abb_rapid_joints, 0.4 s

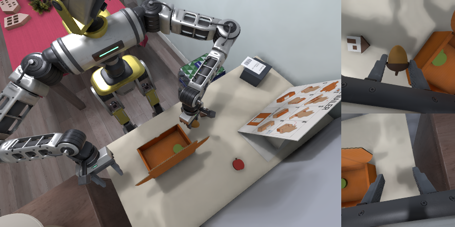R joints 73 65 -77 128 56 -79 65, 444 -240 181, 50 -1 -86, -1 -100 0, 60. L joints 83 43 -98 111 72 -80 89, 421 161 94, 13 4 -99, 30 -96 0, 45. Torso joints 416. Base. Camera 611 -49 800, -37 20 -91, 57 82 -5
T_ROB_R: MoveAbsJ [72.6,65.1,-76.7,128.4,55.6,-79.0,64.5], vmax, fine, tool0;
T_ROB_R: g_MoveTo 59.8;
T_ROB_L: MoveAbsJ [82.6,42.9,-98.4,111.5,72.0,-79.5,88.5], vmax, fine, tool0;
T_ROB_L: g_MoveTo 45.1;
Set_torso [415.5];
Set_base [0.0,0.0,0.0];

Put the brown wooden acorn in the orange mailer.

T_ROB_R: MoveAbsJ [72.6,65.2,-76.6,128.3,55.7,-78.9,64.5], vmax, fine, tool0;
T_ROB_L: MoveAbsJ [84.1,21.7,-96.1,96.3,75.5,-81.5,83.1], vmax, fine, tool0;
T_ROB_L: g_MoveTo 35.4;
